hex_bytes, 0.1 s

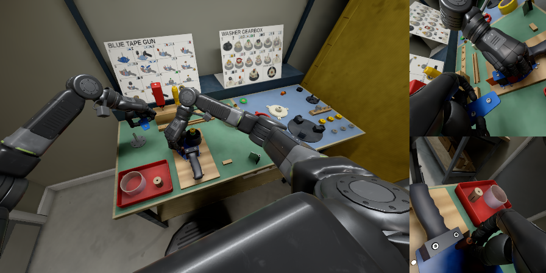R -110 513 355, 0 100 0, -65 0 -76, 0, tips 15 41 125, 24 53 126, 6 55 125, -10 40 65, -22 39 59. L -248 421 405, 0 100 0, -84 0 -55, 18, tips 17 -24 106, 17 -68 108, 6 -45 65, -10 -42 58, -22 -41 53. Base. Head -22 51. Camera 577, 0 78 63, 100 0 0

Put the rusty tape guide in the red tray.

800800800800800800FFF7FE7F9810800800800800800800800800800800800800800800800800800800DAF7F680680E8008008008008008008017EC7F8800800800800800800800800
